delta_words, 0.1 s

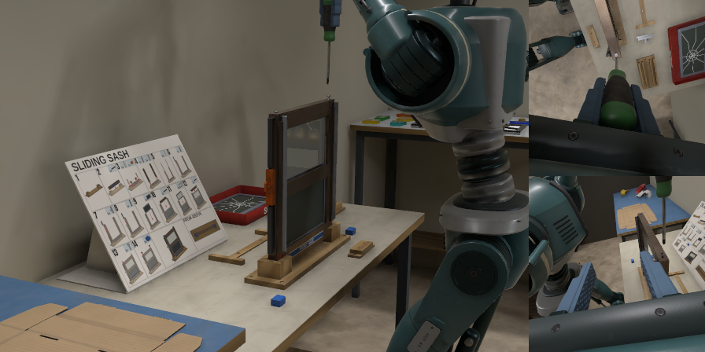R 303 74 1844, -43 22 -87, -90 0 45, 56. L 156 7 1764, -2 100 0, -55 -1 83, 29. Base. Camera 558, 0 21 98, 100 0 0

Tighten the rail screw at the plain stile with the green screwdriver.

L right 2 down 14 near 1 tipaway 0 close 29 B500500500
